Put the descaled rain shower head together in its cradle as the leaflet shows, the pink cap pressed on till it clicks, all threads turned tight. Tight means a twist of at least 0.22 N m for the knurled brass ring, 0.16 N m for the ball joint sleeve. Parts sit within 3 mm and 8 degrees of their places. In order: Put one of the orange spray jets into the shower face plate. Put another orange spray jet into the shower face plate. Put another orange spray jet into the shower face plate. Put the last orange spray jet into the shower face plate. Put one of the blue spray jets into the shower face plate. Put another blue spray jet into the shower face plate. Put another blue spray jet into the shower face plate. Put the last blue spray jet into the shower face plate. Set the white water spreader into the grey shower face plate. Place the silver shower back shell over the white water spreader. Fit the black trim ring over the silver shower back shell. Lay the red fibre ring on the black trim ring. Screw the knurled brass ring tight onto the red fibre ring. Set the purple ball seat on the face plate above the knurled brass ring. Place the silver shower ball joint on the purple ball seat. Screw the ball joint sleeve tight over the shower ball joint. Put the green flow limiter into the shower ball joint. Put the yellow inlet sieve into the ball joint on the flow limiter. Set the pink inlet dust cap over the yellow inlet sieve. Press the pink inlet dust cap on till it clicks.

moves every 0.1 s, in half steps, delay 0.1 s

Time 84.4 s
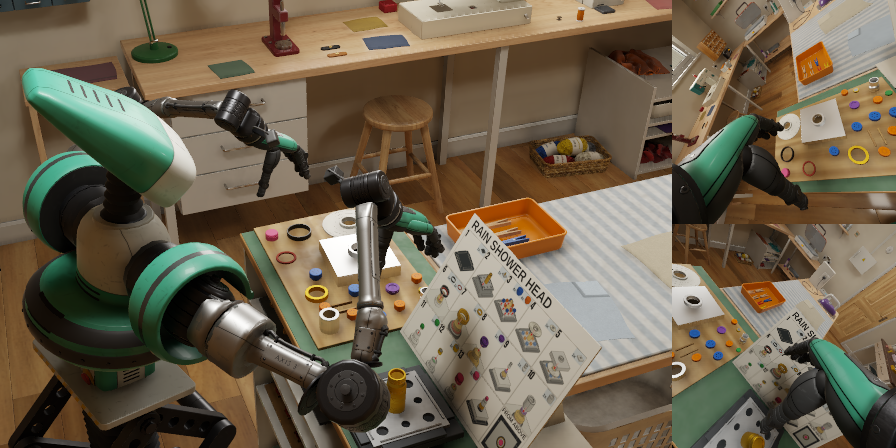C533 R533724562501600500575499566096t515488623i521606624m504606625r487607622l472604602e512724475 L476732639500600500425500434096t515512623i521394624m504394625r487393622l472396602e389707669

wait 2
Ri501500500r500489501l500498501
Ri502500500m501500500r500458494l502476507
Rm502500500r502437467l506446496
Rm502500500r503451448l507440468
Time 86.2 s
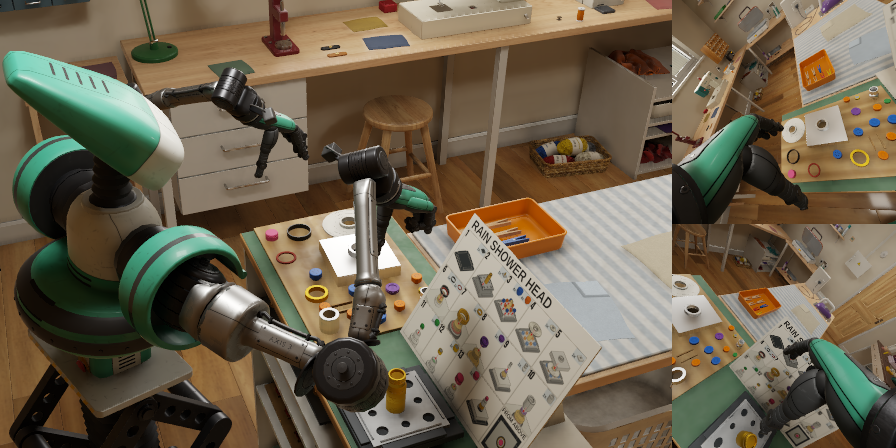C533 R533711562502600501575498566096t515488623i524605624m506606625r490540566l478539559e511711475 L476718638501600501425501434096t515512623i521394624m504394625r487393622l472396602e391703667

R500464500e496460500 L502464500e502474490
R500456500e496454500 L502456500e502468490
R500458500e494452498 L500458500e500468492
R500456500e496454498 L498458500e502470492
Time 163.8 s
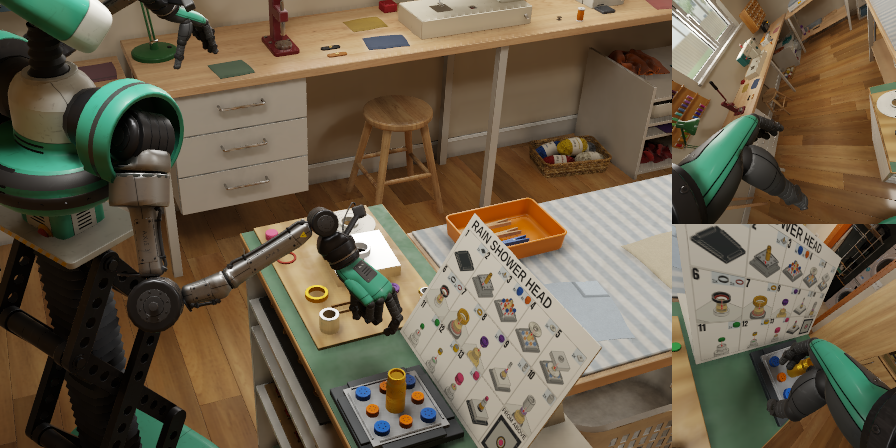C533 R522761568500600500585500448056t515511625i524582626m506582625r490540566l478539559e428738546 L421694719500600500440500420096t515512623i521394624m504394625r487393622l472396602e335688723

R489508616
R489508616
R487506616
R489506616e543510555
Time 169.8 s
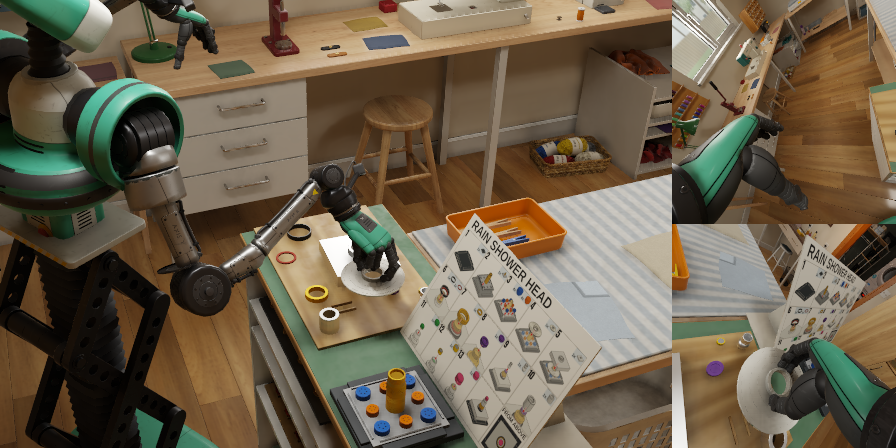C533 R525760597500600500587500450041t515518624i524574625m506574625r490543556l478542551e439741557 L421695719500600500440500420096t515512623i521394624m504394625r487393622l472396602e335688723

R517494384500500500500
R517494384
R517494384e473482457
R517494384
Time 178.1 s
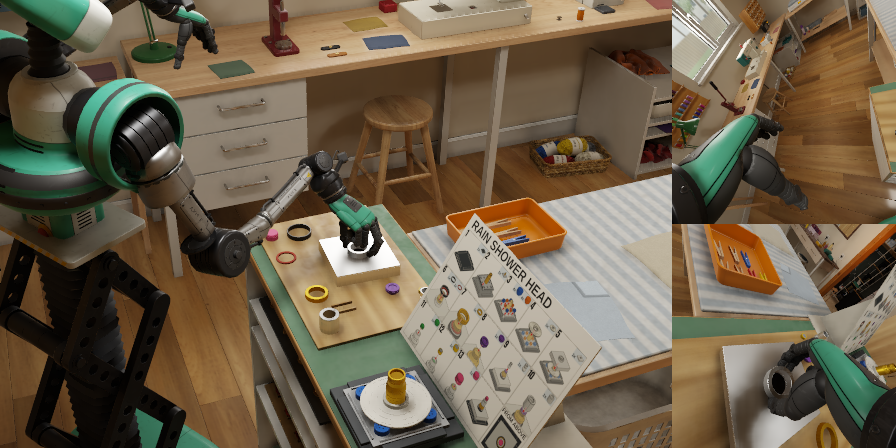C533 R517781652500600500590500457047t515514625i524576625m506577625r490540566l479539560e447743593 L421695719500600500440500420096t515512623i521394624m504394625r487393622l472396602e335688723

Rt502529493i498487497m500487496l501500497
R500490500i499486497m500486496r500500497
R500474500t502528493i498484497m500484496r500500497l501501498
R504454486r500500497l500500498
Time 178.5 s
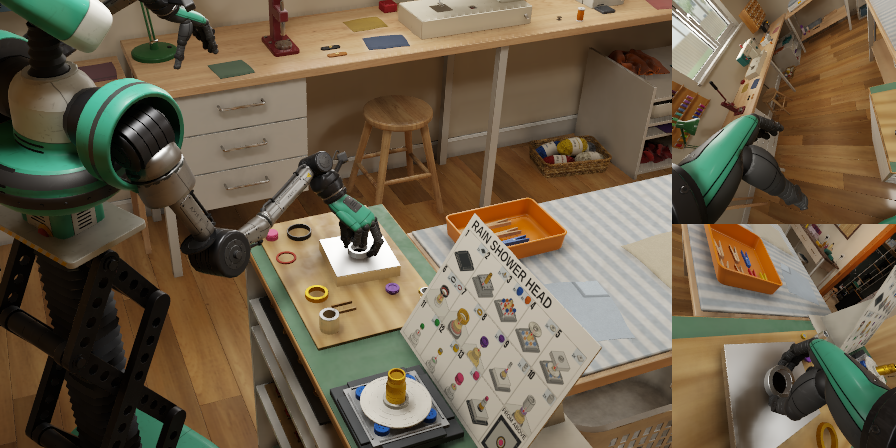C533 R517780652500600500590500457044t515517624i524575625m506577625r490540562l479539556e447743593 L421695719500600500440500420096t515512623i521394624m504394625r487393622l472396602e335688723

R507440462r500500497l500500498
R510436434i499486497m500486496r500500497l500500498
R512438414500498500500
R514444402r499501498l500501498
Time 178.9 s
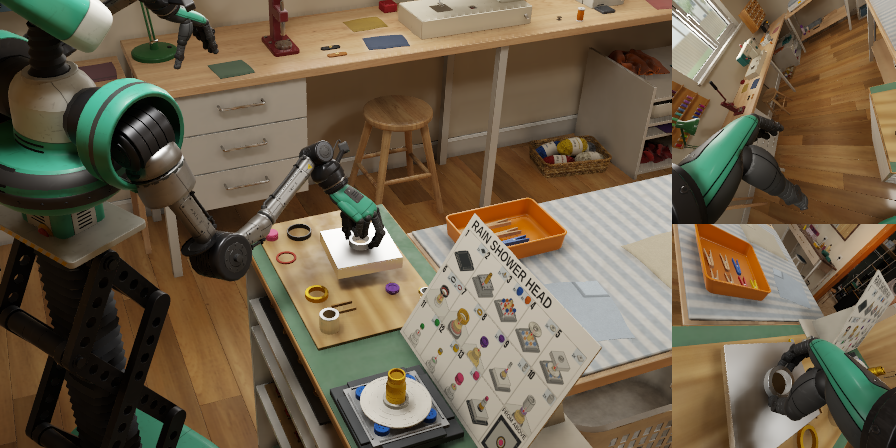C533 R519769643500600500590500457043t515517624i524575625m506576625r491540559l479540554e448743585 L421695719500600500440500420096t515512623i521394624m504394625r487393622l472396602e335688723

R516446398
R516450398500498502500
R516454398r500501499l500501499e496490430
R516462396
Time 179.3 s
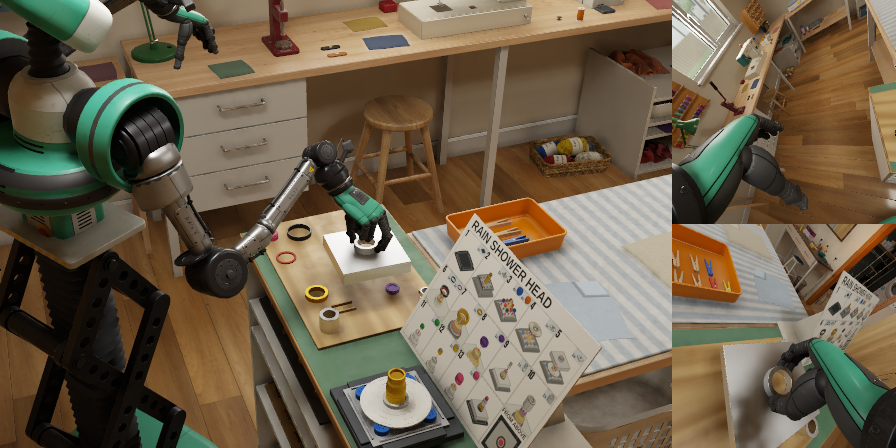C533 R521759623500600501591500458043t515517624i525575625m507576625r490541557l479541552e447742571 L421695719500600500440500420096t515512623i521394624m504394625r487393622l472396602e335688723

R515468392
R515476390500498500500r500502499
R515482390
R515488388
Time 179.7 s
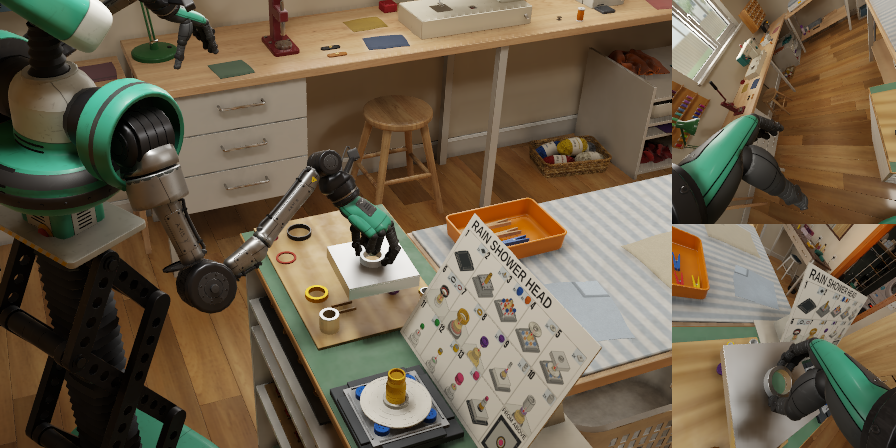C533 R524753601500600501591501459043t515517624i525575625m507576625r490542556l478541551e442741559 L421695719500600500440500420096t515512623i521394624m504394625r487393622l472396602e335688723

R517494388498500500500
R517498388498498500500
R517502388e467488457
R515502386e469486461
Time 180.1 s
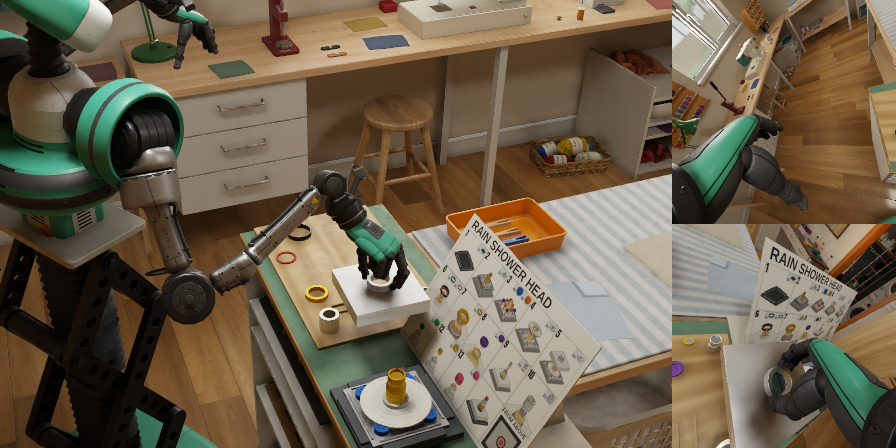C533 R527752578500600500592500460043t515517624i525575625m507576625r490543556l478541551e435739550 L421695719500600500440500420096t515512623i521394624m504394625r487393622l472396602e335688723

R515502386500498500500e473488467
R515500388e479488472
R517502388e483488472
R517500392500500498500
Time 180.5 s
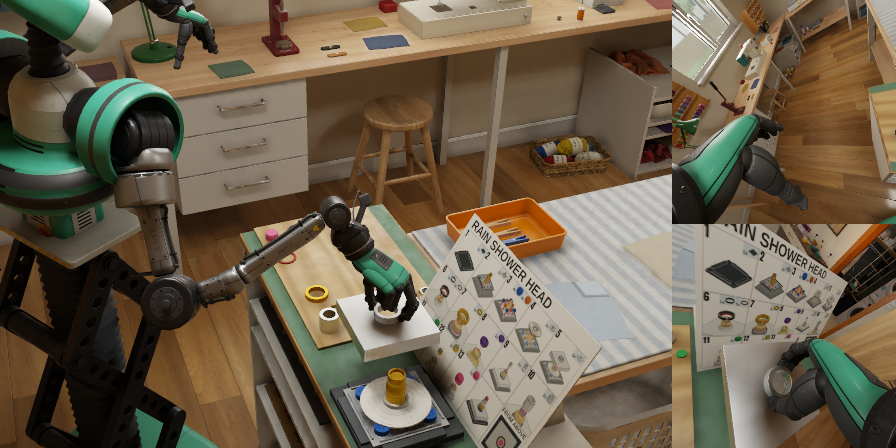C533 R530753555499600500592501461043t515517624i525575625m507576625r490543556l478541551e431736544 L421695719500600500440500420096t515512623i521394624m504394625r487393622l472396602e335688723

R516500396
R512502414
R507508440498498500500
R503510468
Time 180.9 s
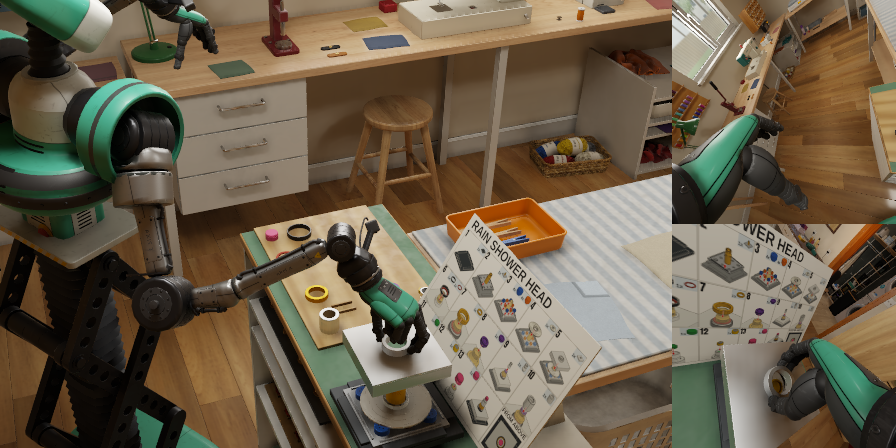C533 R532753536500600501592500462043t515517624i525575625m507576625r490543556l478541551e430734541 L421694719500600500440500420096t515512623i521394624m504394625r487393622l472396602e335688723

hold
R500500498
hold
hold
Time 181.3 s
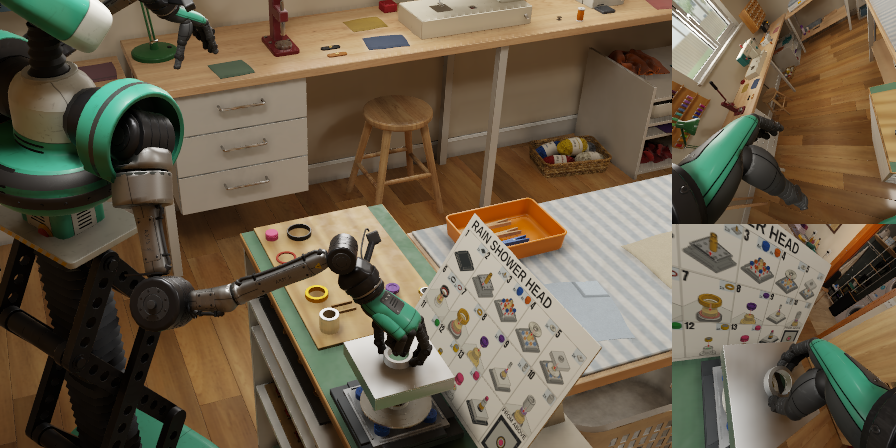C533 R533754533500600500593500462043t515517624i525575625m507576625r490543556l478541551e430734540 L421695719500600500440500420096t515512623i521394624m504394625r487393622l472396602e335688723

R500506502498500498500
R498514504
R498522504498500500500
R500526502
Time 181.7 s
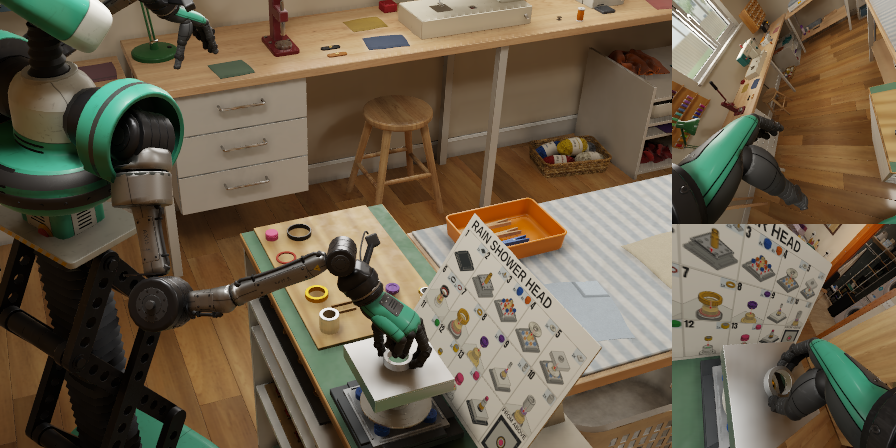C533 R533757534500600499593499463043t515517624i525575625m507576625r490543556l478541551e429734541 L421694719500600500440500420096t515512623i521394624m504394625r487393622l472396602e335688723

R500536500
R500544500
R498548500
R500548500
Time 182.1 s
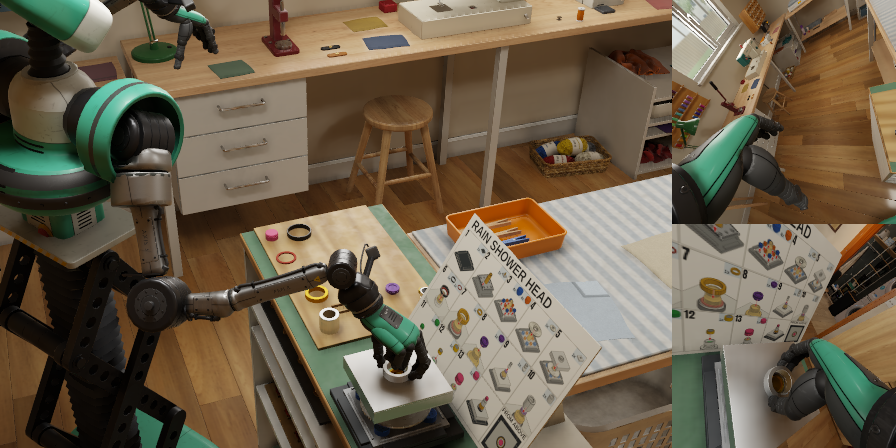C533 R533765534500600498593500463043t515517624i525575625m507576625r490543556l478541551e427736543 L421694719500600500440500420096t515512623i521394624m504394625r487393622l472396602e335688723

R498550500
R500548502
R500538500
R500528500
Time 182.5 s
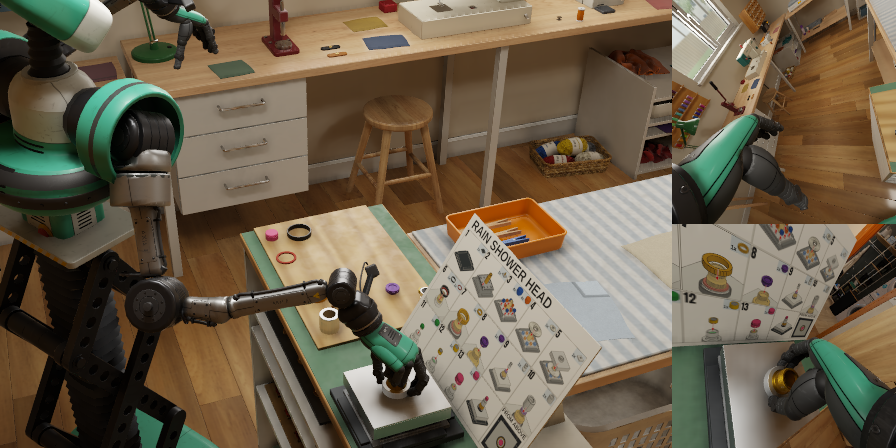C533 R533775534500600498593500462043t515517624i525575625m507576625r490543556l478541551e426738545 L421695719500600500440500420096t515512623i521394624m504394625r487393622l472396602e335688723

hold
R498504500
hold
hold
hold
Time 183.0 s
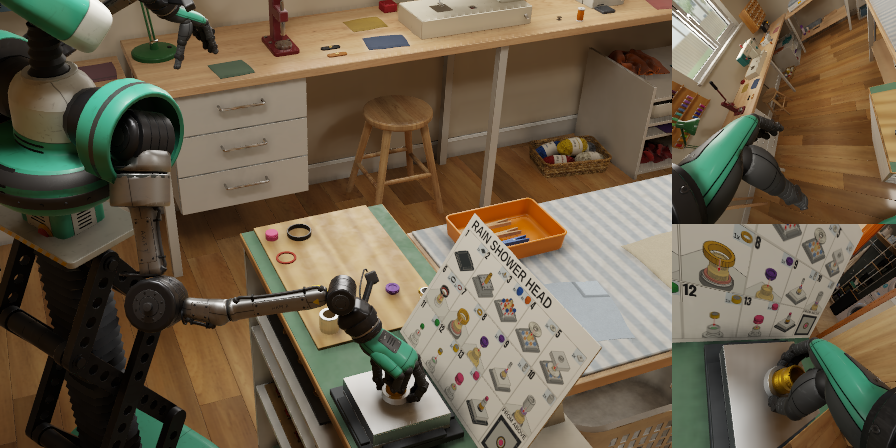C533 R533777534500600498593499463046t515515624i525576626m507577625r490543556l478541551e425738545 L421695719500600500440500420096t515512623i521394624m504394625r487393622l472396602e335688723

Rt501515497i499493499m500493498
Rt500501500i500500501m500499500
Rt500499500i500501500m500501500
R500500500t500499500i500501500m500501500
Rt500499500i500502500m500502500
Rt500498500i500503500m500503500
R500496500t500494500i500506500m500506500r500499504l500499502
R500488500t500496500i499505500m500504500l501498505
R500472500r500498506l500499504e502492488
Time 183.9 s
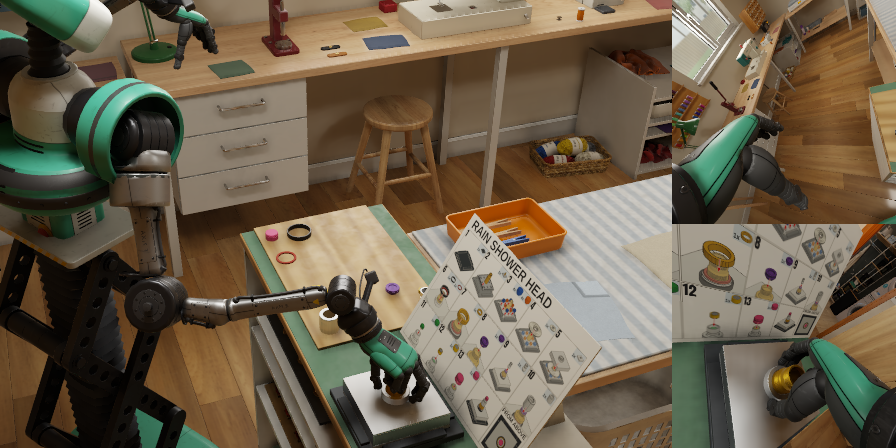C533 R533776534500600498593499462058t515510624i525582626m507583625r490542559l478540554e425738545 L421695719500600500440500420096t515512623i521394624m504394625r487393622l472396602e335688723

R500456502r500500504
R496430508r500500503l500500502
R492414520500498500500t500498500i500503500m500503500r500500502
R481426552t500496500i500506500m500505500r500500502l500500502
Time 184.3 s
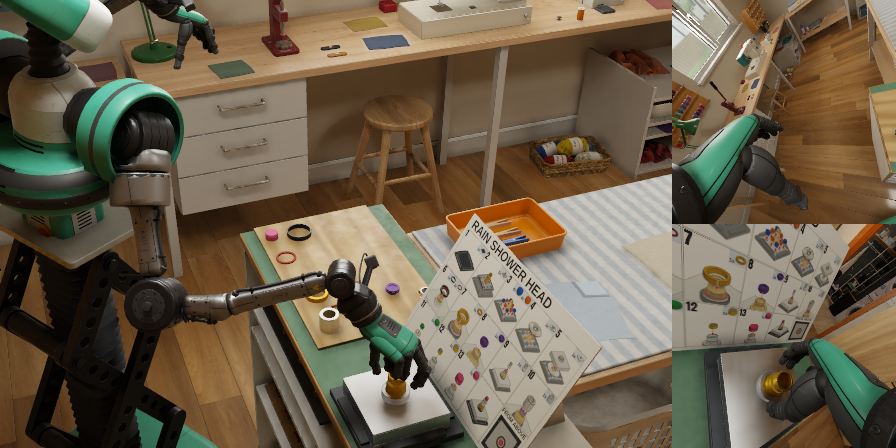C533 R532764535500600498593499463060t515509624i524583626m507584625r490541564l478540557e427736542 L421694719500600500440500420096t515512623i521394624m504394625r487393622l472396602e335688723

R470458585500496500500i500505500r500500502
R461492605r500499501l500500502
R459508609500496502500r500499501l501500501
R459518611e481516522
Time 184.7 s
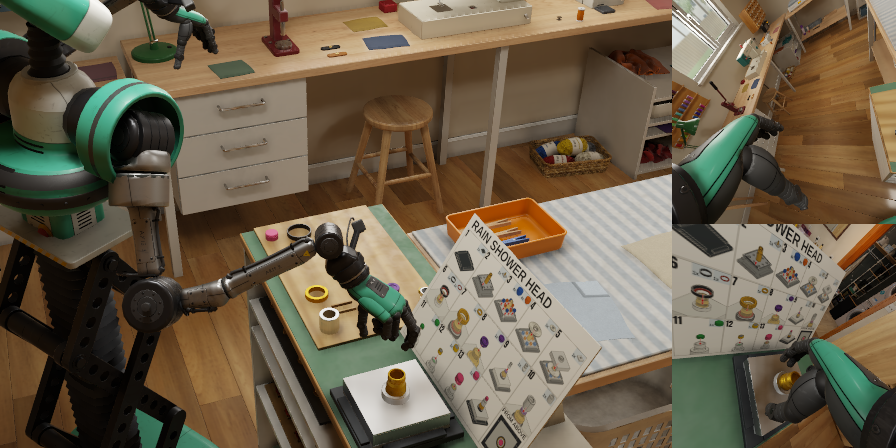C533 R525759554501600498594499465067t515506624i524588626m507588625r490541565l478540559e423739546 L421695719500600500440500420096t515512623i521394624m504394625r487393622l472396602e335688723

R459518611502496502500l501499501
R459518611
R459518611502496500500
R459518611500496500500
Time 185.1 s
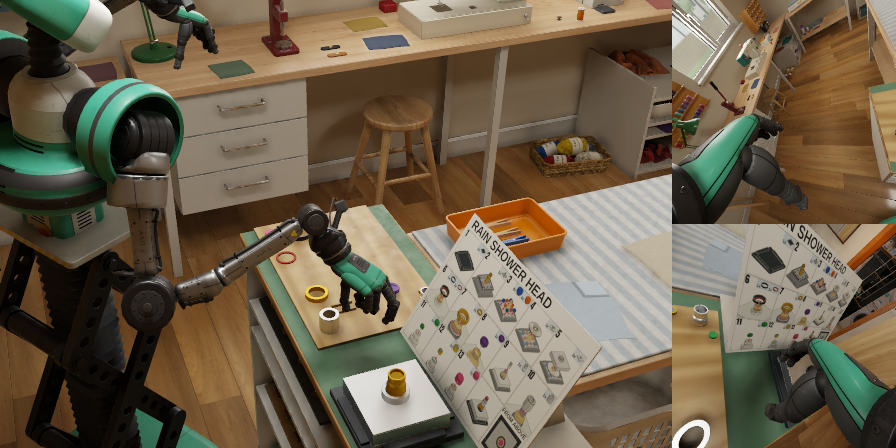C533 R517763577500600499594499467067t515506624i524588626m507588625r490540566l479539560e420742552 L421694719500600500440500420096t515512623i521394624m504394625r487393622l472396602e335688723

R461518611500496500500
R461518609500496502500e511510522
R461518609e516508520
R459518609500496502500e522506519
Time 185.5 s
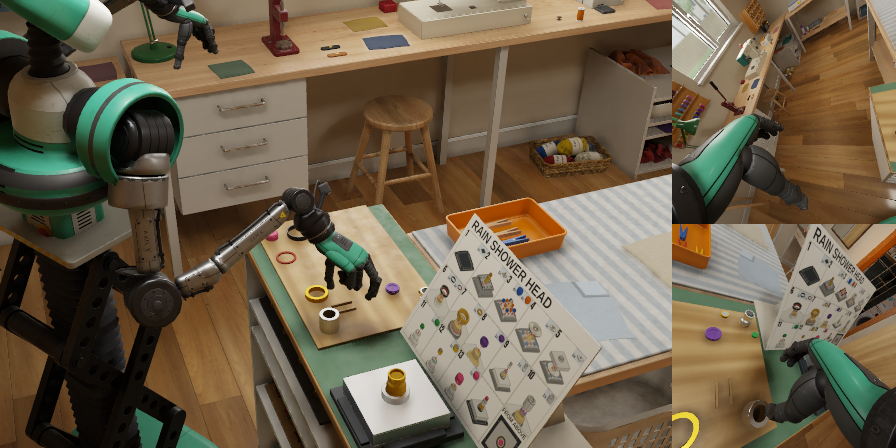C533 R510767599500600498595499469068t515506624i524588626m507588625r490540566l479539560e422744557 L421695719500600500440500420096t515512623i521394624m504394625r487393622l472396602e335688723

R459520609e521510534
R459518609502496500500e517514544
R461518611502496500500e513516556
R459518611e515514560
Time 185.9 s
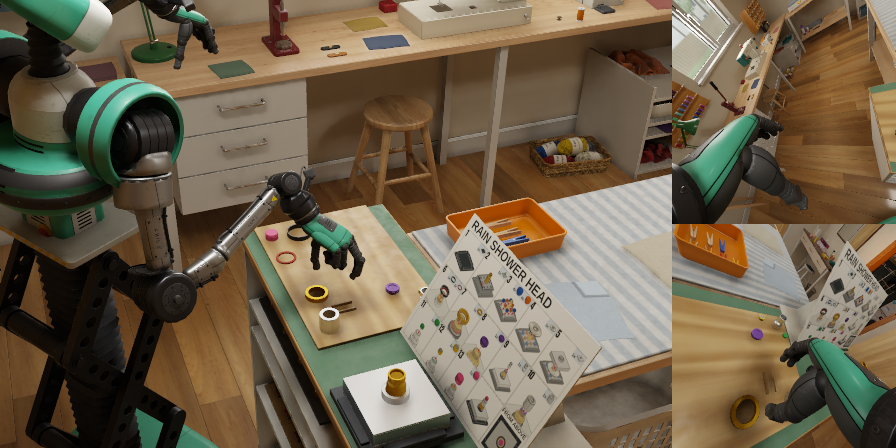C533 R502771621500600499596499471068t515506624i524588626m507588625r490540566l479539560e425747566 L421695719500600500440500420096t515512623i521394624m504394625r487393622l472396602e335688723

R461518611500496500500e525508555
R459518609e529506555
R461518607502496500500e525504561
R459518609502496502500e530500563
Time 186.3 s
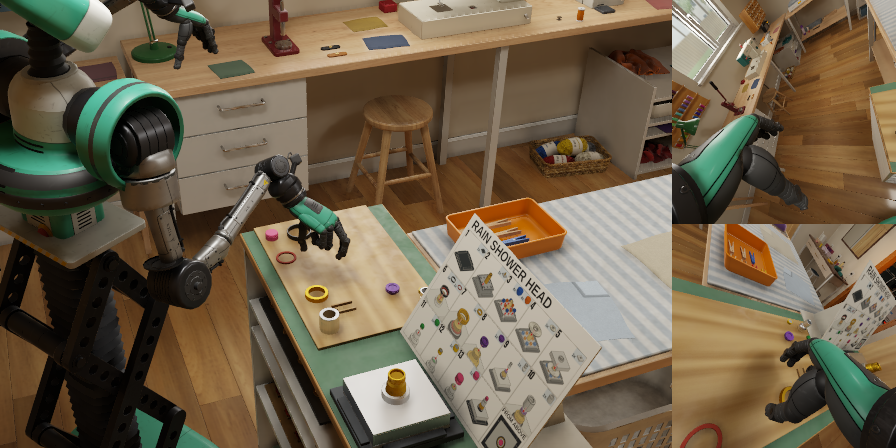C533 R494774644501600499596499473068t515506624i524588626m507588625r490540566l479539560e431748578 L421695719500600500440500420096t515512623i521394624m504394625r487393622l472396602e335688723

R459518609502496502500e540494565
R461518609e538490569
R461518607500496500500e516492578
R461516605e498490584
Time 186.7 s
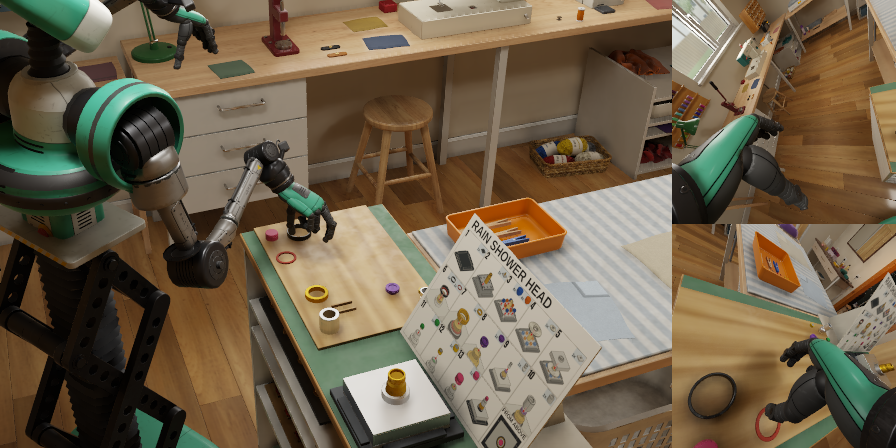C533 R487778666500600499597500475068t515506624i524588626m507588625r490540566l479539560e437747592 L421694719500600500440500420096t515512623i521394624m504394625r487393622l472396602e335688723

R464516597502496500500
R474522569
R485526538
R494520512
